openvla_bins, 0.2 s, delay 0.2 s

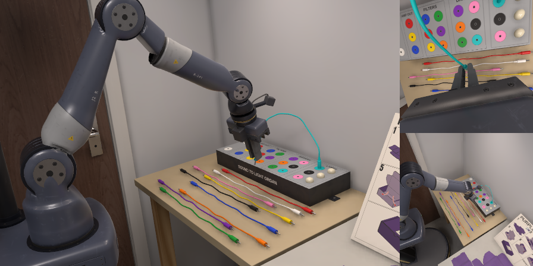R 157 60 1201, 29 80 53, 66 23 -71, 9. Base. Camera 554, -11 -95 -30

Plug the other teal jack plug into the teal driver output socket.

146 126 128 138 125 108 0 128 128 128
